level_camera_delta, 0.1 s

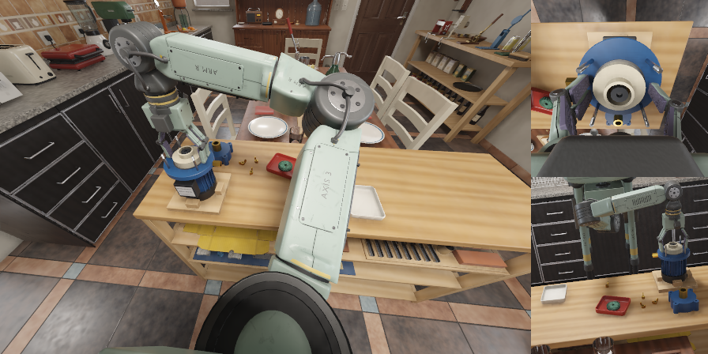R -220 318 386, 1 100 0, -99 1 10, 92. Base. Head 5 47. Camera 490, 0 73 68, 100 0 0

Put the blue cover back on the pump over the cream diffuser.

R500481500
